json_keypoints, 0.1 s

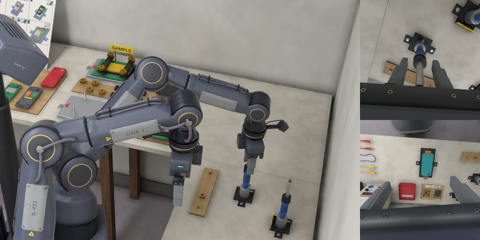R 375 49 1163, 0 0 -100, 0 100 0, 110. L 554 387 937, -1 0 -100, 20 -98 0, 44. Base. Camera 452 -968 2181, -7 78 -63, 99 12 4
{"right": {"points": [374.6, 49.3, 1283.0, 374.6, -15.9, 1163.1, 374.6, 114.1, 1162.9]}, "left": {"points": [554.4, 387.0, 1056.7, 560.2, 355.6, 936.6, 547.3, 418.8, 936.8]}, "base": [0.0, 0.0, 0.000]}

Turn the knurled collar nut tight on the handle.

{"left": {"points": [554.5, 387.4, 1057.7, 560.2, 356.2, 937.6, 547.4, 419.2, 937.8]}}
